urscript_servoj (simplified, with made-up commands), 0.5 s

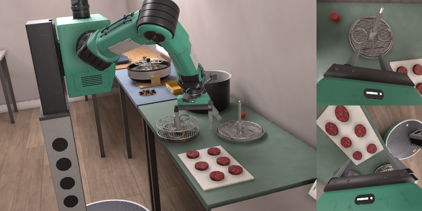R joints -41 118 12 132 83 -53 -8, 389 -370 141, 0 -1 -100, -91 41 -1, 110. L joints 86 -11 -112 85 49 -69 -83, 555 -215 101, 56 -13 -82, -24 -97 -1, 60. Torso joints 689. Base. Camera -40 -1515 677, 23 91 -34, 96 -28 -8
right: servoj([-0.7239, 2.0521, 0.2182, 2.3095, 1.4524, -0.9268, -0.1418])
right: rq_move(0)
left: servoj([1.4932, -0.1834, -1.9565, 1.4852, 0.8634, -1.2003, -1.4485])
left: rq_move(116)
set_torso([0.689])
set_base([0.000, 0.000, 0.0000])

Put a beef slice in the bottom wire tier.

right: servoj([-0.7245, 2.0523, 0.2181, 2.3084, 1.4523, -0.9263, -0.1425])
left: servoj([1.5570, -0.1444, -1.9419, 1.9096, 0.8436, -1.4421, -1.1665])
set_base([0.000, 0.000, -0.0003])
